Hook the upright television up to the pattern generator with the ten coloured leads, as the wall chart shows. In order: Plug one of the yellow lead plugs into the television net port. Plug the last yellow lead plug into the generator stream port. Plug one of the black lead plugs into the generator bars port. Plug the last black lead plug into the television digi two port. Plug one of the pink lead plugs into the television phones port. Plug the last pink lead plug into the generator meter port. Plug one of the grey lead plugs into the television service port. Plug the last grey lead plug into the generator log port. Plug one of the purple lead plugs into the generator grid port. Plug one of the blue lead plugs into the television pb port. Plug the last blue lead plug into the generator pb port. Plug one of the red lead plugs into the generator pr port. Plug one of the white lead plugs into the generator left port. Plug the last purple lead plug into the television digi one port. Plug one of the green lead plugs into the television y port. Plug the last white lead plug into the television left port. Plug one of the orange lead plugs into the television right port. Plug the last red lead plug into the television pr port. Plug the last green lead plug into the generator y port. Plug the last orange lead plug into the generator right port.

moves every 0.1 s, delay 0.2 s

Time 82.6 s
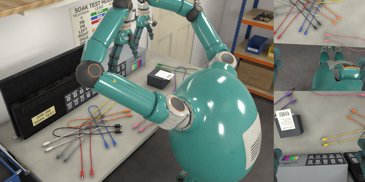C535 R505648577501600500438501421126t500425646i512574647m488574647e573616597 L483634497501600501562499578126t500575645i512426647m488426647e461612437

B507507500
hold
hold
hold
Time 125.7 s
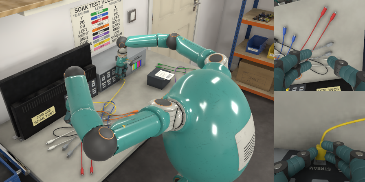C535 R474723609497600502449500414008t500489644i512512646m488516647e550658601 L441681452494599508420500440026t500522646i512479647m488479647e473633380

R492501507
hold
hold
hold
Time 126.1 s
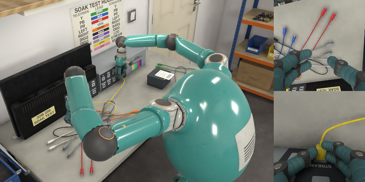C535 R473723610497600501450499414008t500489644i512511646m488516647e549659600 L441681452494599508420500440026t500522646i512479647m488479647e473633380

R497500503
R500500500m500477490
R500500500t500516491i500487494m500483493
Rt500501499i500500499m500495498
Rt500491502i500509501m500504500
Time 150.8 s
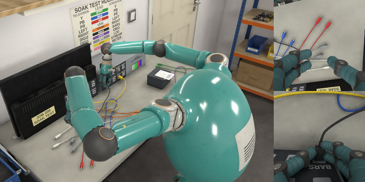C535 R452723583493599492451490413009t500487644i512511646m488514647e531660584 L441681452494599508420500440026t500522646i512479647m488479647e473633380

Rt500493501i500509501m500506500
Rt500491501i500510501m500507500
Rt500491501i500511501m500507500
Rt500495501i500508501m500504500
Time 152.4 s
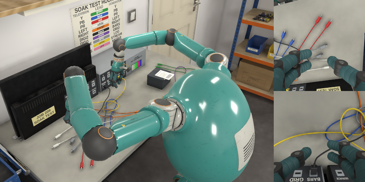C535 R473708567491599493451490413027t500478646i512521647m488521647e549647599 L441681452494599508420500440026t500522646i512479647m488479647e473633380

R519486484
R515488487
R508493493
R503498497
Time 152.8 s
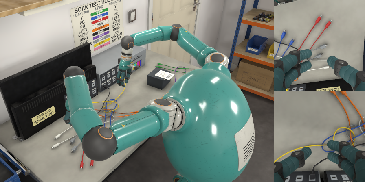C535 R483701559492599493451490413027t500478646i512521647m488521647e553643601 L441681452494599508420500440026t500522646i512479647m488479647e473633380

hold
hold
hold
B500503500
B501509500
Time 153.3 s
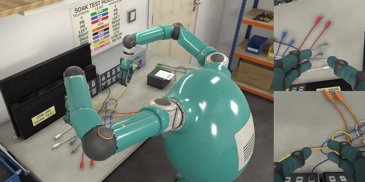C535 R484700558492599493451490413027t500478646i512521647m488521647e553643601 L441681452494599508420500440026t500522646i512479647m488479647e473633380

B503515500
B505521500
B506526500
R499500500 B506530499
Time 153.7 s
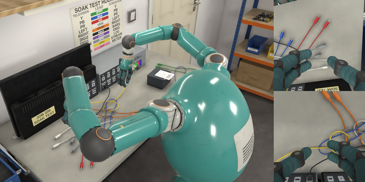C535 R481700555492599493451490413027t500478646i512521647m488521647e549643597 L438681450494599508420500440026t500522646i512479647m488479647e469633376

B506533499
B506535500
B507536500
B507534500
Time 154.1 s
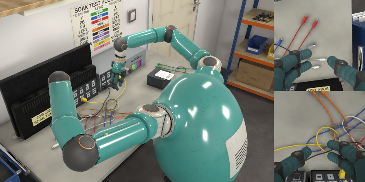C535 R471700547492599493451490414027t500478646i512521647m488521647e538643588 L427681441494599508420500440026t500522646i512479647m488479647e458633367

B507533499
B506530500
B505525500
B504520500
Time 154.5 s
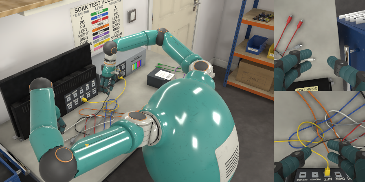C535 R459700537492599493451490414027t500478646i512521647m488521647e527643579 L415681432494599508420500440026t500522646i512479647m488479647e446633358

B503515499
B502508500
hold
hold
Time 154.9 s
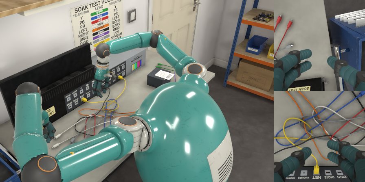C535 R452700532492599493451490414027t500478646i512521647m488521647e522643574 L409681426494599508420500440026t500522646i512479647m488479647e441633354

hold
hold
hold
R504502491502513499500
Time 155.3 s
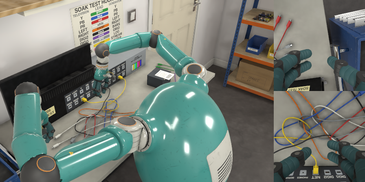C535 R453700532492599493451490414027t500478646i512521647m488521647e522643575 L409681426494599508420500440026t500522646i512479647m488479647e441633354

R510505484503527497500
R512506480504534496500
R511506480504536496500
R510506480503536495500e486491488
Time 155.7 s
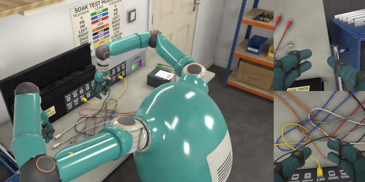C535 R455702528494600498430494428027t500478646i512521647m488521647e519641572 L409681426494599508420500440026t500522646i512479647m488479647e441633354

R510506481502536495500e487491488
R511506481501537495500e488493489
R511506480500537494500
R510506481499537494500
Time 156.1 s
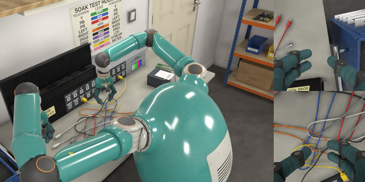C535 R460704519501600505404503474027t500478646i512521647m488521647e513638567 L409681426494599508420500440026t500522646i512479647m488479647e441633354

R510505482499536494500
R511507483499536494500
R511507483498537494500e497500497
R511508482496537495500
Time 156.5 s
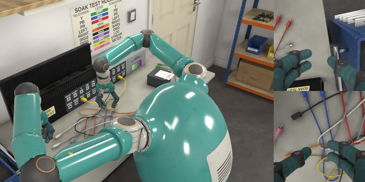C535 R465707511512599501404511527027t500478646i512521647m488521647e510638564 L409681426494599508420500440026t500522646i512479647m488479647e441633354

R510508483496536495500
R510511485495536495500
R510513485495537496500e508503508
R509515487495537497500
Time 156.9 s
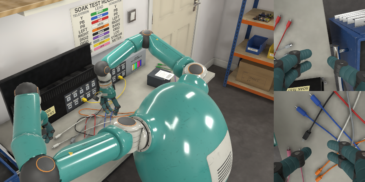C535 R470710504517598489433520572027t500478646i512521647m488521647e510640565 L409681426494599508420500440026t500522646i512479647m488479647e441633354

R508517490495535498500
R505520494495526499500
R503522497497516499500
R501514499499507500500
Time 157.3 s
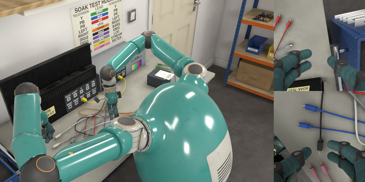C535 R473717498511596474478528594027t500478646i512521647m488521647e514642569 L409681426494599508420500440026t500522646i512479647m488479647e441633354

hold
R499500500500500500500
hold
hold
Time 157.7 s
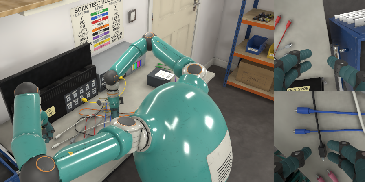C535 R474722498509595471487529595027t500478646i512521647m488521647e515644570 L409681426494599508420500440026t500522646i512479647m488479647e441633354

R503504503496496499500t500504500i500495500m500495500
R506508506491491498500t500503499i500497499m500498499
R508511508489489497500t500507498i500494498m500494498
R507511507489490497500t500501500i500499500m500499500
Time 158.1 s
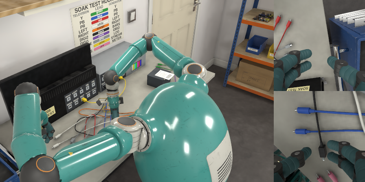C535 R474723498511594468484534593023t500479646i512520647m488519647e517648572 L409681426494599508420500440026t500522646i512479647m488479647e441633354

R505512504493494498500t500505499i500496499m500496499
R502513501t500500501i500499501m500499501
R500511499t500503500i500498500m500498500
R500508499t500499501i500501501m500500501
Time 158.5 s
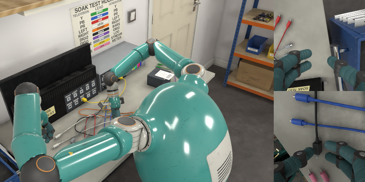C535 R477728500519589458475546585015t500484644i512516646m488516646e519656575 L409681426494599508420500440026t500522646i512479647m488479647e441633354

R501505498
R502504495
R503504492501500500500t500498501
R503505490
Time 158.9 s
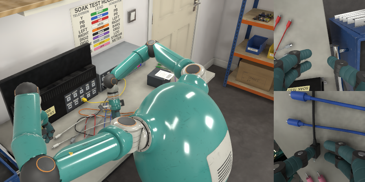C535 R477729500519589458475546585014t500484645i512516646m488516647e519657574 L409681426494599508420500440026t500522646i512479647m488479647e441633354

R503506491t500498502e494498496
R503506493
R502506495t500503500
R502506495i500499501m500497500
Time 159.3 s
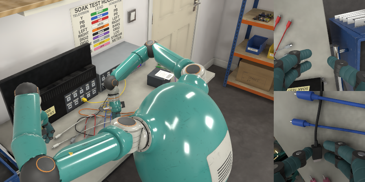C535 R478730496518589458475545585017t500480646i512514646m488514646e517656573 L409681426494599508420500440026t500522646i512479647m488479647e441633354

Rt500502499i500503502m500497501
R502505497t500507497i500502501m500501500
Rt500512495i500500501m500499499
Rt500517494i500496499m500496498
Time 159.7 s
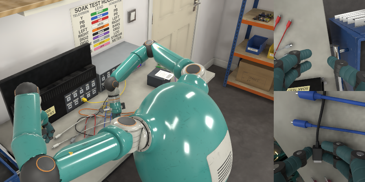C535 R478730495518589459475545586014t500480647i512511645m488511646e516656573 L409681426494599508420500440026t500522646i512479647m488479647e441633354

Rm500494498
R502504498501500500500i500495499
R502502497508500502500
R502500496516500504500
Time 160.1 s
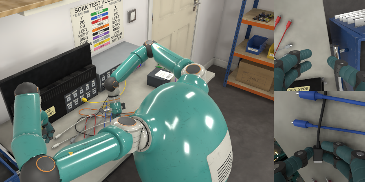C535 R478730495518589459475545586012t500483646i512511644m488512645e516656572 L409681426494599508420500440026t500522646i512479647m488479647e441633354

R502500495520500505500
R502502495520500505500
R501503496520500505500t500512495i500493497m500492497
R501503497519501505500
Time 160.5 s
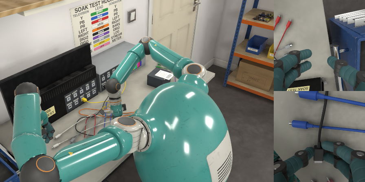C535 R479730494512597480472523593011t500484646i512512645m488513645e507646564 L409681426494599508420500440026t500522646i512479647m488479647e441633354

R501503498512501504500
R501502500505500502500
hold
hold
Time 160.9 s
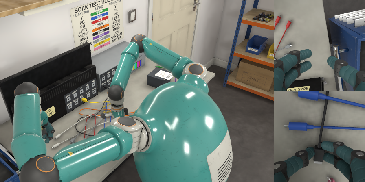C535 R479731493505600501472500596011t500485645i512512645m488513645e501640556 L409681426494599508420500440026t500522646i512479647m488479647e441633354

hold
R500492501t500512495i500492497m500490496
R500481501500499499500t500513495i500491497m500489496
R500469500500491500500t500511495i500493497m500490496
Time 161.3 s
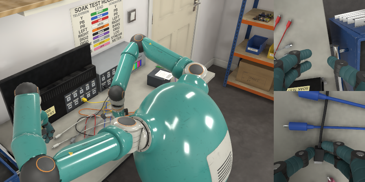C535 R479731493505600502471500596011t500485645i512512645m488513645e501640556 L409681426494599508420500440026t500522646i512479647m488479647e441633354

R499462500500482500500t500509497i500494498m500492498e509476500
R494457504500471500500e512475502
R488458509500464500500m500492497
R479465516500460501500
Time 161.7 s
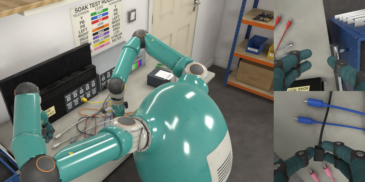C535 R479717494505600503454500589011t500484645i512511645m488513646e505631557 L409681426494599508420500440026t500522646i512479647m488479647e441633354

R472475522501459500500t500511495i500493497m500490496
R466486526501460500500t500513495i500492497
R463495528500460500500t500514494i500491496m500488496
R462499529500459500500
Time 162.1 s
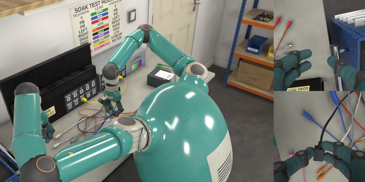C535 R469703501503600505413500549011t500484645i512511645m488513645e508630560 L409681426494599508420500440026t500522646i512479647m488479647e441633354

R462500529501459501500t500514494i500490496m500487495e497512502
R463501528501459501500e496510500
R463502529501459500500e494512499
R463505529501459500500e493514498
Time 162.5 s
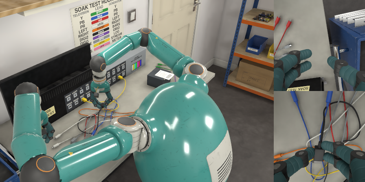C535 R452703513500600505400500492010t500484645i512511645m488513646e507636561 L409681426494599508420500440026t500522646i512479647m488479647e441633354

R464509528500459501500
R466517526500459501500
R469525525501462500500
R474528521501473500500
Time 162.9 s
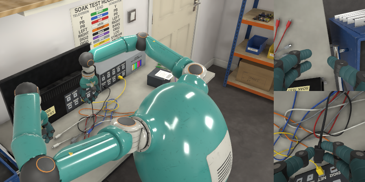C535 R438705524497600504418500443010t500484645i512511645m488513646e504641560 L409681426494599508420500440026t500522646i512479647m488479647e441633354

R479529517501485501500
R484528513t500512496i500492497m500489496
R489523509t500509497i500494498m500491497
R494513505500500500500
